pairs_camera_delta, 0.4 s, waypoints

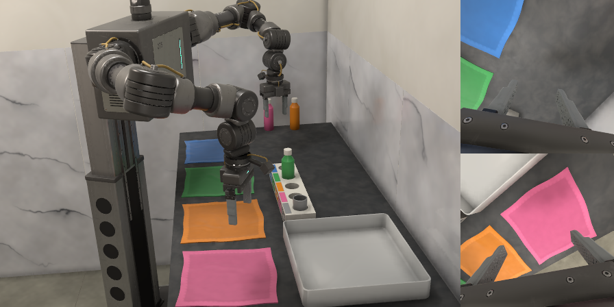R 26 142 1422, 5 92 38, -32 37 -87, 110. L 178 -160 2165, 5 92 38, 94 -18 30, 65. Base. Camera 855, -5 -92 -38

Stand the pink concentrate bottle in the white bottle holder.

R: position x=+0 y=+0 z=+0 | L: position x=-8 y=-52 z=+140 rotation rx=-0.3 ry=-5.3 rz=-2.3
